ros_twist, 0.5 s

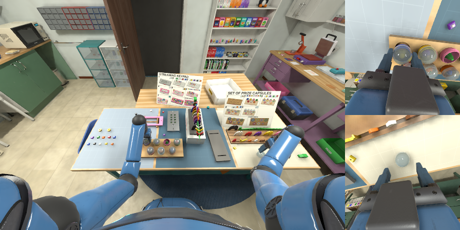R 435 -632 896, 0 0 -100, -9 -100 0, 73. L 520 191 887, 0 0 -100, -6 -100 0, 51. Base. Head 0 49. Camera 108 0 1630, 66 0 -75, 0 -100 0

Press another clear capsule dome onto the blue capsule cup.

right_twist: {linear: {x: 0.000, y: 0.000, z: 0.000}, angular: {x: 0.00, y: 0.00, z: 0.00}}
right_gripper: {position: 0.073}
left_twist: {linear: {x: -0.001, y: 0.000, z: -0.024}, angular: {x: 0.00, y: 0.00, z: 0.00}}
left_gripper: {position: 0.043}
cmd_vel: {linear: {x: 0.000, y: 0.000}, angular: {z: 0.000}}
head: {pan: 0.00, tilt: 0.00}
